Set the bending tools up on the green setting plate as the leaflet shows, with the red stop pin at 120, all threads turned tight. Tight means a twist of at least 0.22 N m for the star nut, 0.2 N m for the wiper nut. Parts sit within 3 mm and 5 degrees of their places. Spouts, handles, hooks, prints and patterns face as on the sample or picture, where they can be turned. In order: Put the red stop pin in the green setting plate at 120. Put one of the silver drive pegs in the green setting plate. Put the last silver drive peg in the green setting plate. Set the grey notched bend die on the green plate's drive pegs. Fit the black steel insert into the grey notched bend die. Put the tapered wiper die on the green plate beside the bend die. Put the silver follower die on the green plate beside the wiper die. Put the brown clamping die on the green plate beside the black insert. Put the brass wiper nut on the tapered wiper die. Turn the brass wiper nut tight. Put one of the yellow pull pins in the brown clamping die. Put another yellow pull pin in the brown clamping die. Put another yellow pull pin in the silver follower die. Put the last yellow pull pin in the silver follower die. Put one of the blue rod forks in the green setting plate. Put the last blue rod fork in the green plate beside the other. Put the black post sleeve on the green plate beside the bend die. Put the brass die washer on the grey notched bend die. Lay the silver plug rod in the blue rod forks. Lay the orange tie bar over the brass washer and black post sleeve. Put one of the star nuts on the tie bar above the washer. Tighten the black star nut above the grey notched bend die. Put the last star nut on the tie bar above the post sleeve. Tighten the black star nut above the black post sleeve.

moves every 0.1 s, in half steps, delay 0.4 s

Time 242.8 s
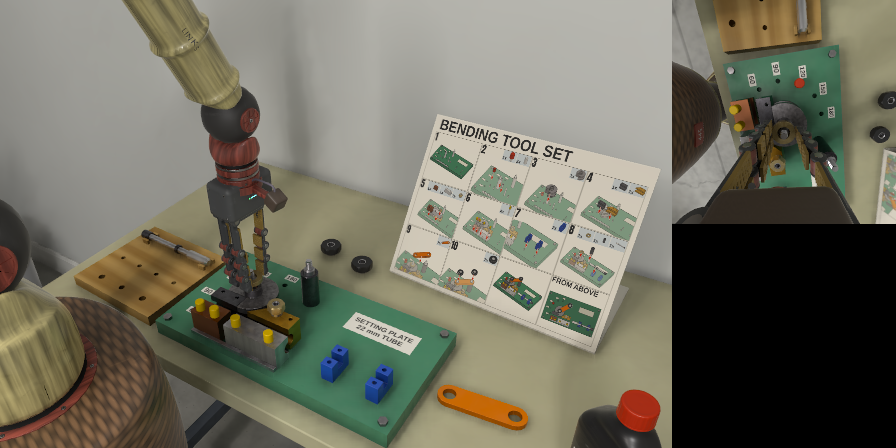C534 R463658452500600500564500577036e428501408

R501504498
hold
hold
R500500496500500500510
hold
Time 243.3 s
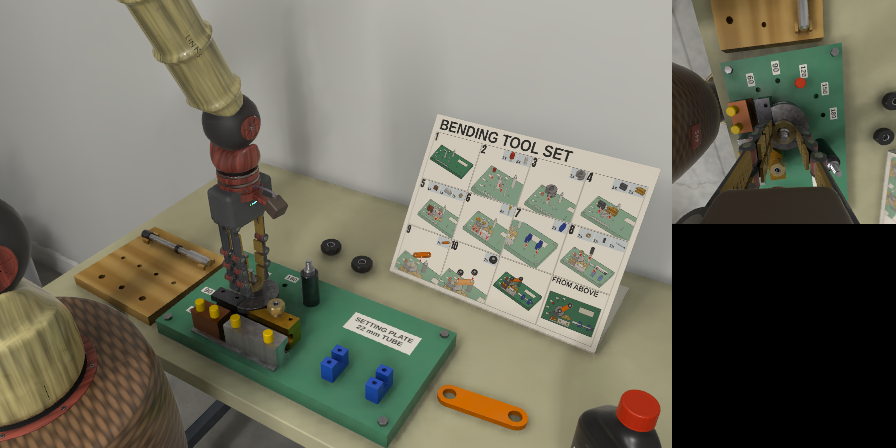C534 R463660452500600500564500577036e429502410

hold
hold
hold
R499498497
hold
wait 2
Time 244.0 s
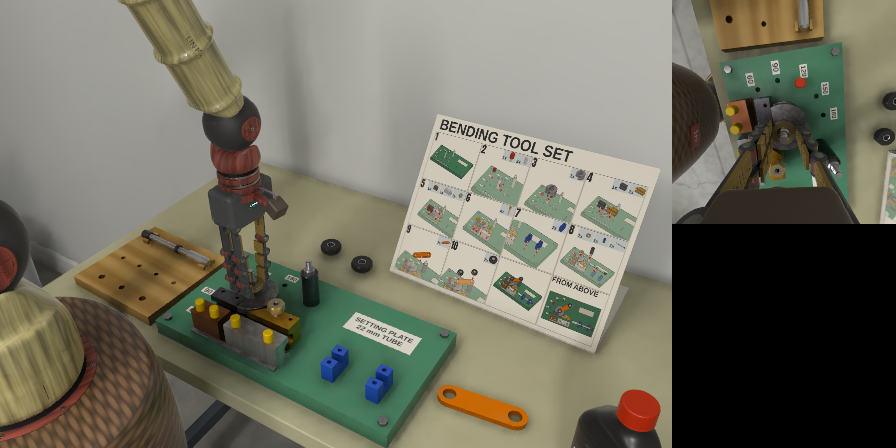C534 R463660452500600500564500577038e429502410

hold
R501490498
R501480498
R499464497
R496454498500500500479
R487450509
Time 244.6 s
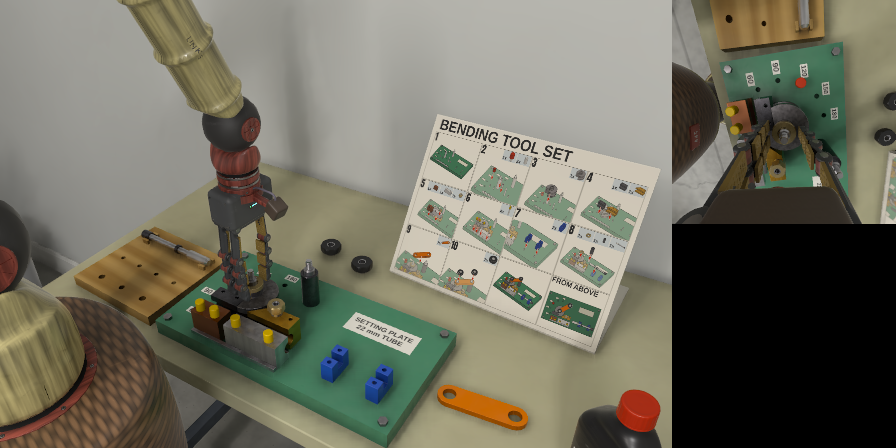C534 R463660452500600500564500577046e429502410

R477452524500498500500
R457466546
R440484562
R430502572502498501500
R427514575502496501500
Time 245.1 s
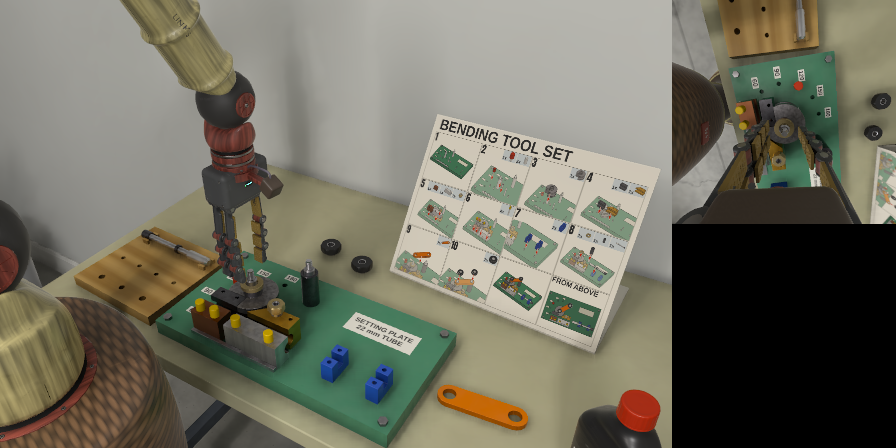C534 R461651453501600500564500577046e424498405

R424528576
R424534576
R424538576503498504500
R424538576503496504500
R424540576
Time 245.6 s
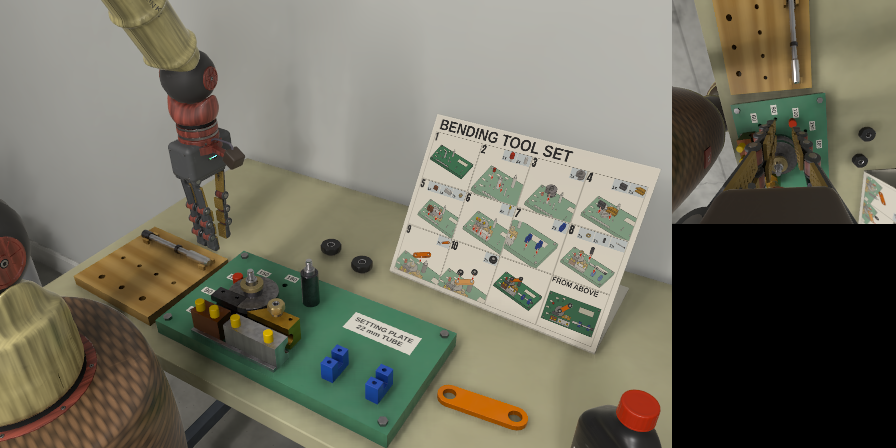C534 R445650472502600499562500579025e418498411

R427540575502498501500
R434536565
R445532555504498502500
R465522534
R483512516
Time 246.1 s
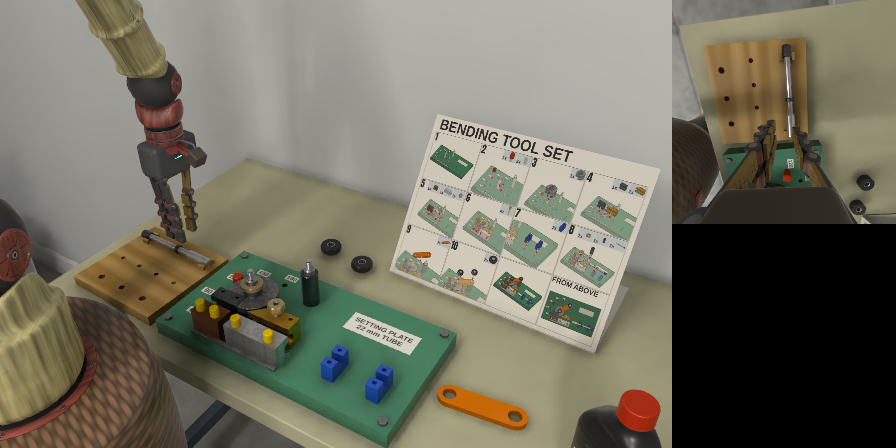C534 R425660493501600499560500580025e413507430

R494504504
hold
hold
hold
R501500498500498500500
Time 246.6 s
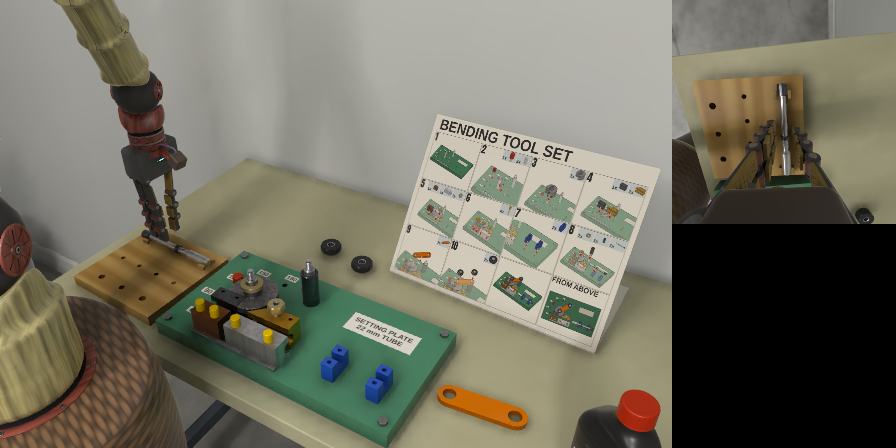C534 R415667504501600500559500581025e408514441

R499506497
R498518499
R496526498
R498530499500498500500
R498528499500498500475
R500520496
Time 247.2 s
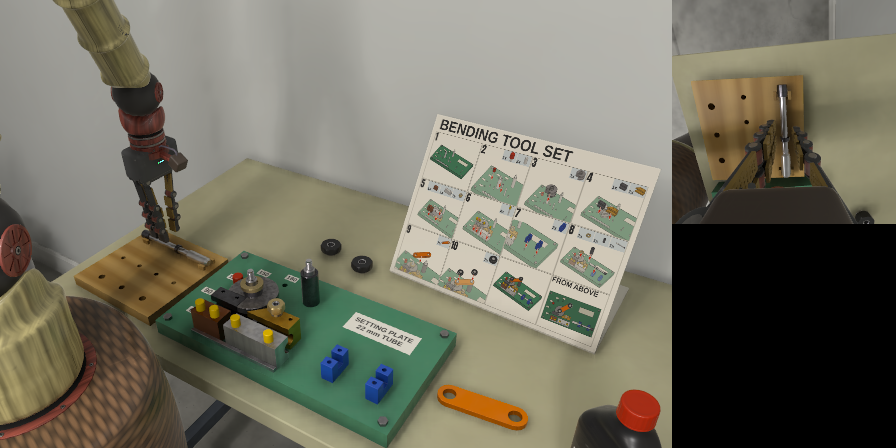C534 R415669504500600500559500581025e408516443

R500510496
hold
hold
hold
hold
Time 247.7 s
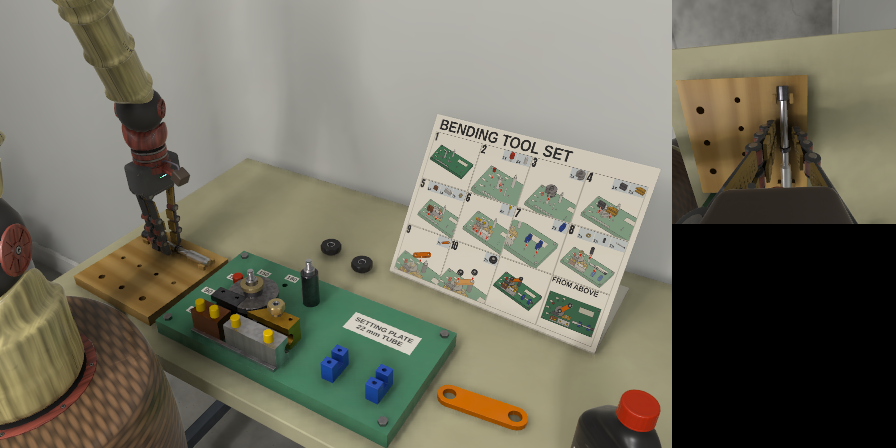C534 R414676504500600499558501582025e408520446

hold
hold
hold
R501492498
R501484498
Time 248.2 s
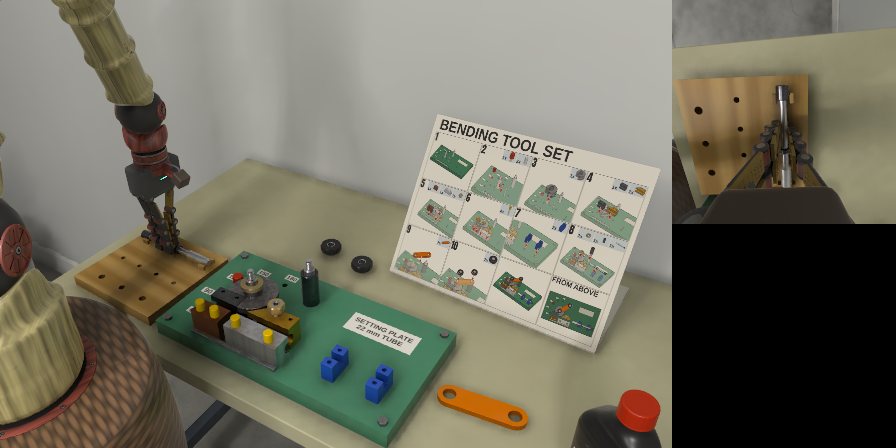C534 R414677504500600500558500582011e408520447

R502466496
R504448493501504498500
R516436481501516498500
R531432464500532500500
R554432446499550502500
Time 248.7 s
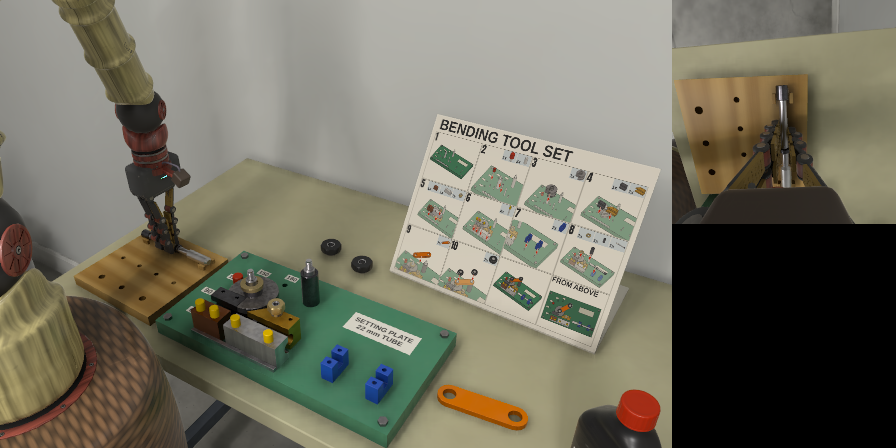C534 R414676504500600500558500582010e409520446

R570432432500564500500
R577434422498574499500
R580436417498578499500
R580450417498578499500
R581466418496578498500
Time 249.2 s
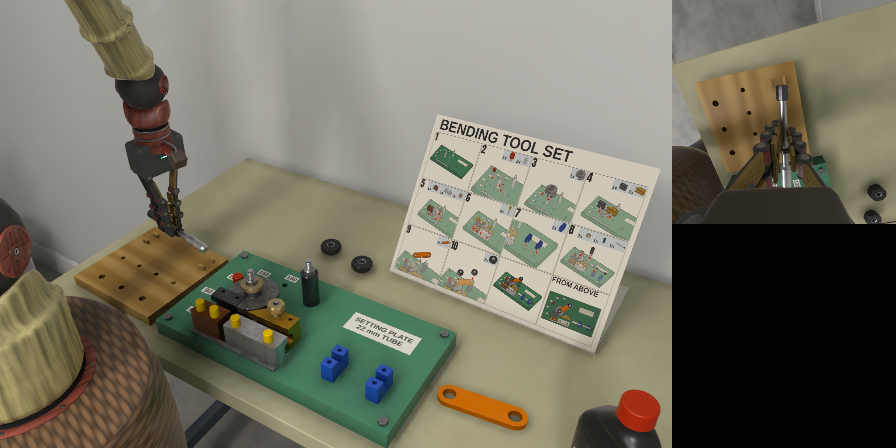C534 R421661497500600501575500567010e411509434

R581482418496578498500
R581492418498578499500
R582496416498578499500
R581496415496580498500
R581496415496580498500
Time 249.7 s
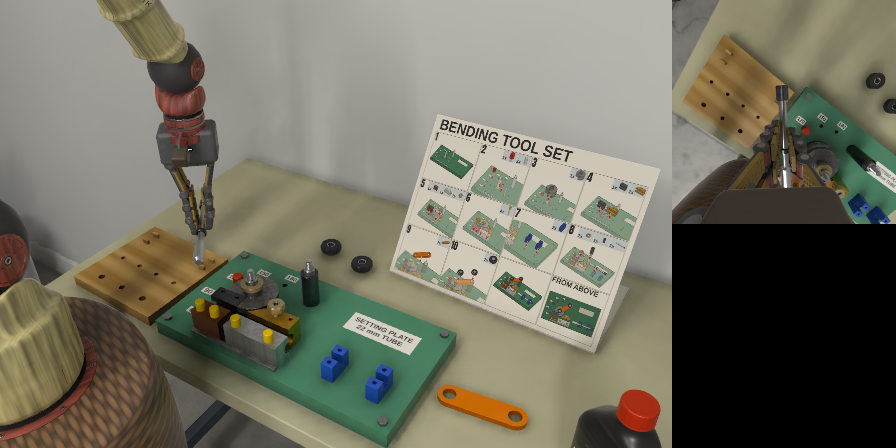C534 R442648476499600501600501503010e417498414

R581498415496578498500
R581496418499578497500
R581496418498578499500
R582496416498578499500
R582498416496578498500
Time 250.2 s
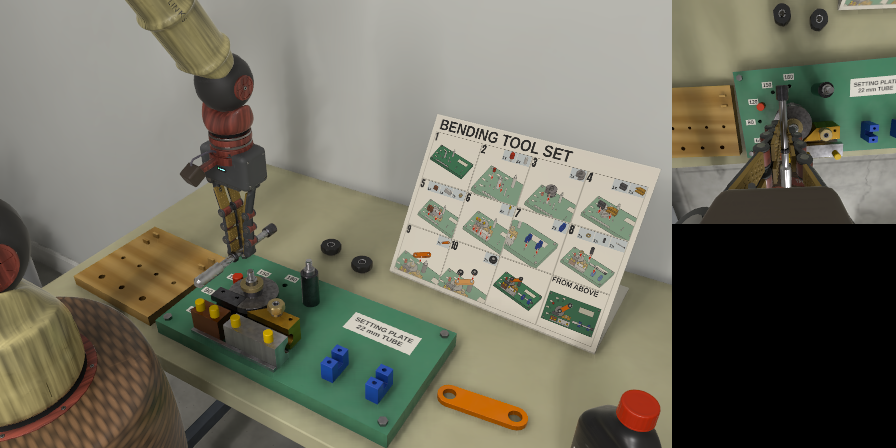C534 R465647453499600501572501431010e424496402

R582502416496580498500
R582512416498578499500
R579534419498576499500
R573554425498570499500
R555566438498556499500
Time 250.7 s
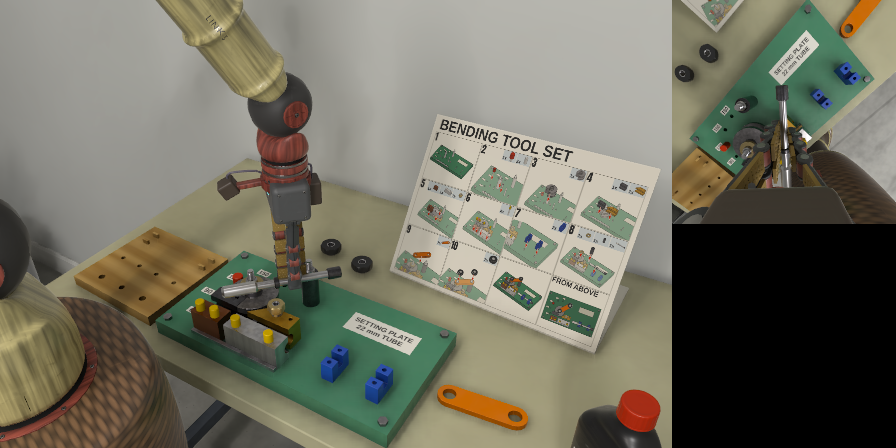C534 R486647431500600501509501400010e433497395

R539566457498540499500
R519550476499522497500
R506528492
R498508499
hold
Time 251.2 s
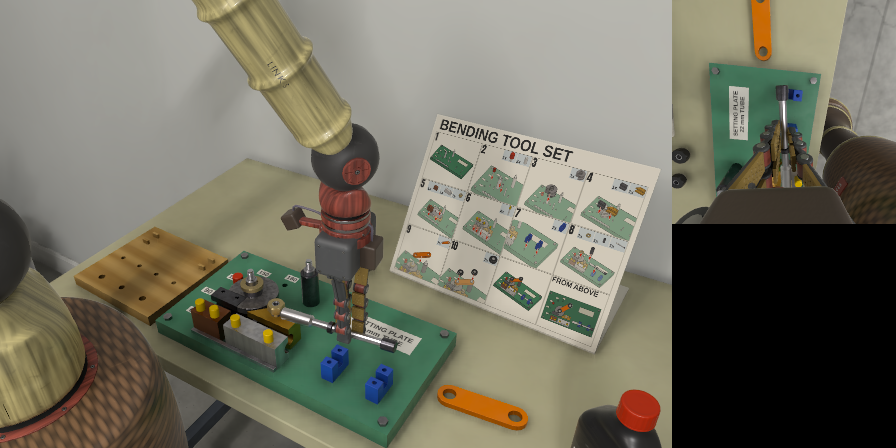C534 R504657414499600501454501411010e447503393

hold
R498498499499500502500
hold
hold
hold
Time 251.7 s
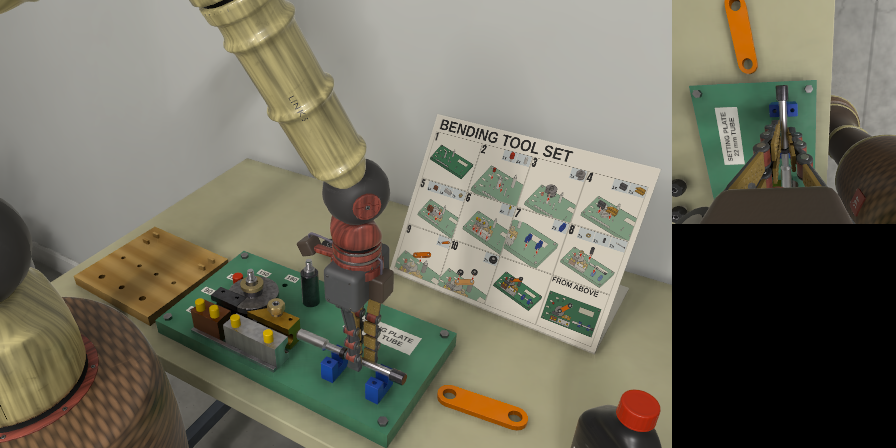C534 R506665411501600500445501416010e453508394

hold
R497494501
R496494503
hold
hold
hold
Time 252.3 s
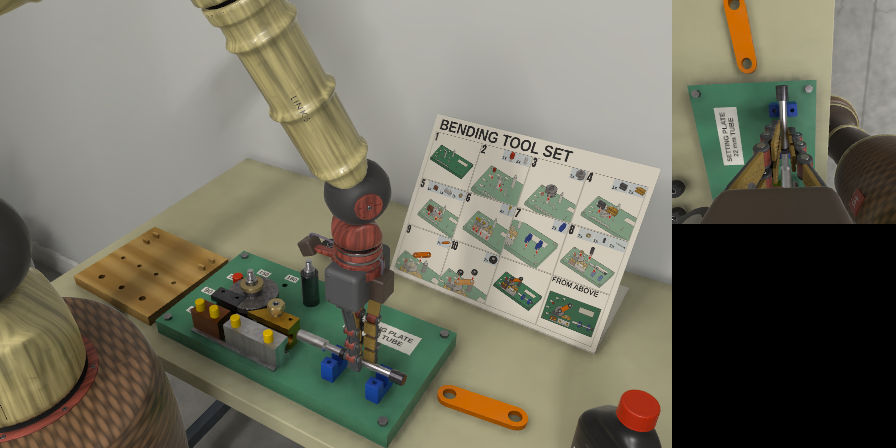C534 R506665411500600500445500416010e454508394

R497498496
R497500496
R496502498
R498502499
R498502499
R498504499
R498504499
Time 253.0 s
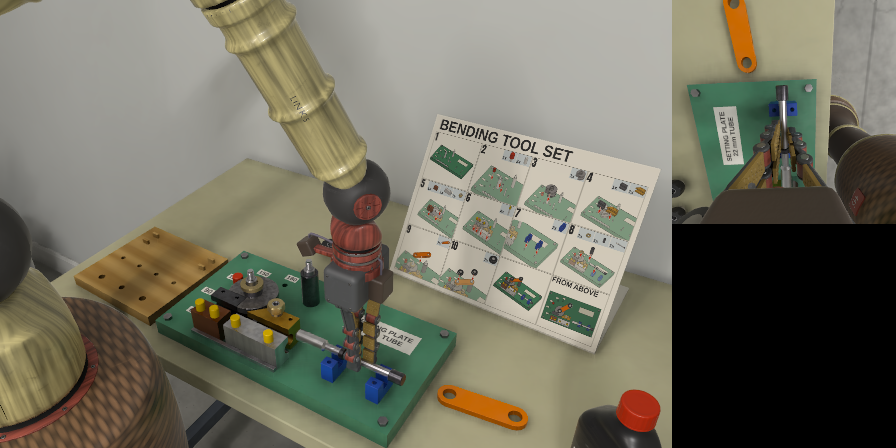C534 R506666411500600500445500416010e454508394

R498504499
R500506500
R498508499
R498508499
R498506499
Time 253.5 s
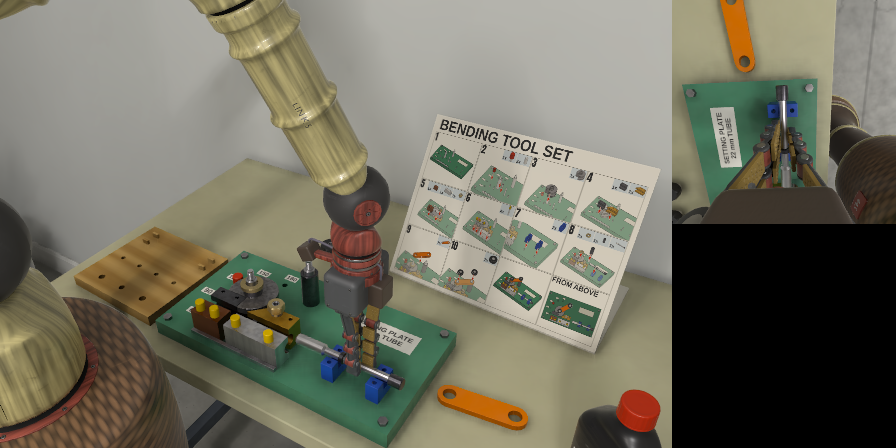C534 R506668411500600500445500416010e455509394

R498504499
hold
R498498499
hold
hold
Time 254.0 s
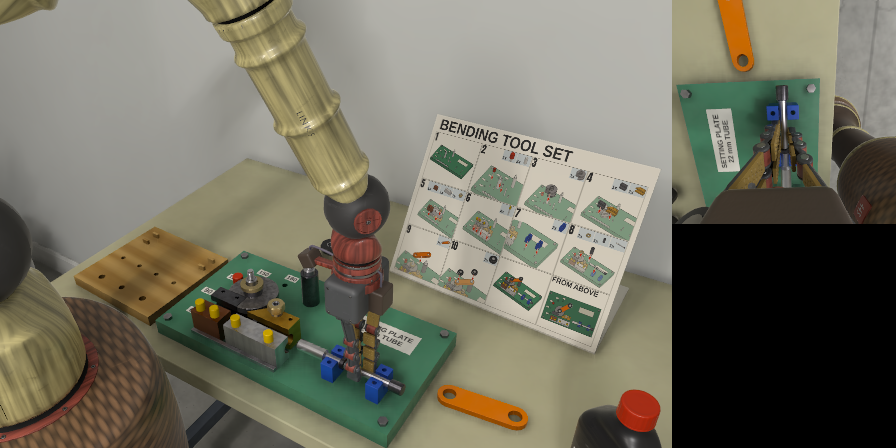C534 R506671411500600500445500416010e457511395

R496498498500500500510
R496498498500500500507
hold
hold
hold
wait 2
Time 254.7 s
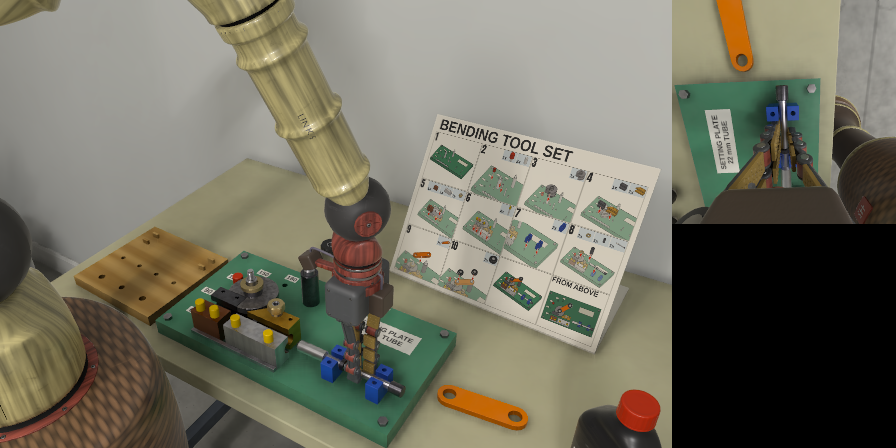C534 R506671411500600500445500416010e458511395

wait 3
R498490499
R498482499
R500466500
R507456499501500498531
R530454495501498498500
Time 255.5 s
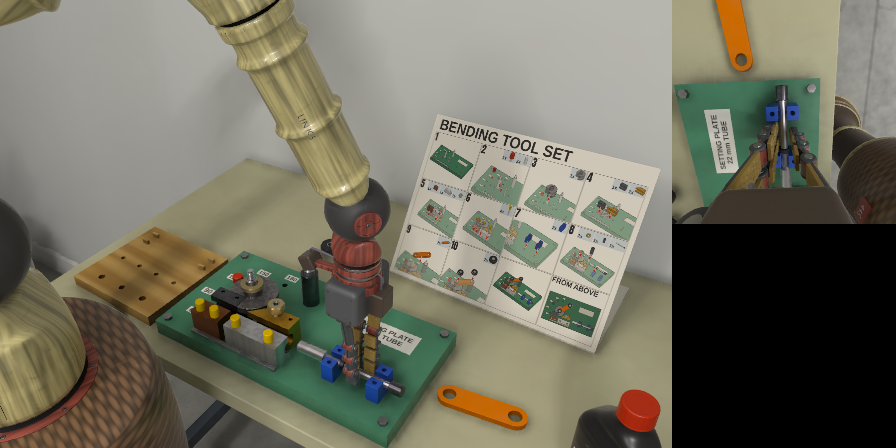C534 R506671411500600500445500416017e458512395

R552466490500496500500
R580480487499494502500
R600492483499492502500
R608502480500492500500
R609508479501492498500
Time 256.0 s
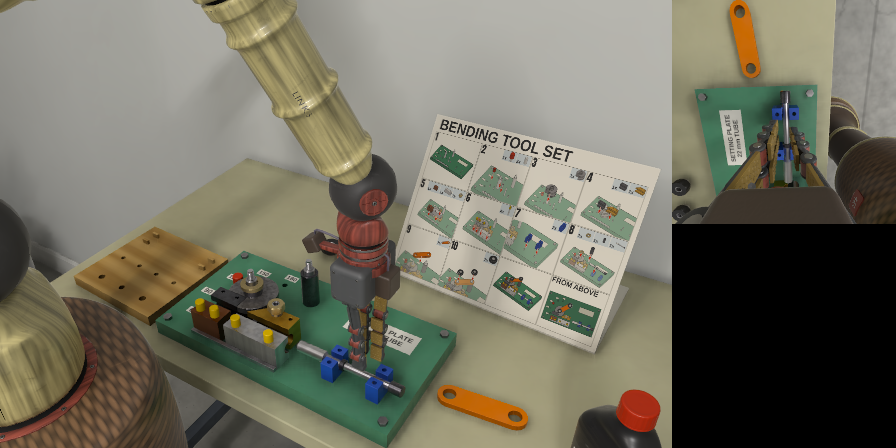C534 R512662410501600501446501416017e455507393

R602520479499494497500
R594534482499494497500
R569546487499494497500
R544548493
R518536496
